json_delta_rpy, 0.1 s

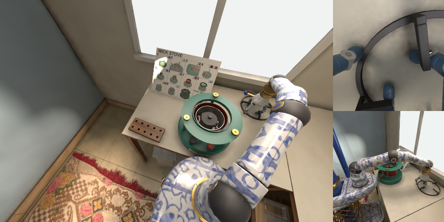R 668 -212 813, -1 1 -100, 69 -72 -1, 67, tips 0 -47 146, 34 20 144, -33 20 145. Base. Camera 35 174 1514, 53 18 -83, 32 -95 -1

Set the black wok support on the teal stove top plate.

{"arm": {"position": {"x": -2.2, "y": 0.1, "z": 7.4}, "grip": 0.37, "index": {"index_x": 1.0, "index_y": -1.1, "index_z": 0.0}, "middle": {"middle_x": -1.0, "middle_y": -1.4, "middle_z": -0.1}}}
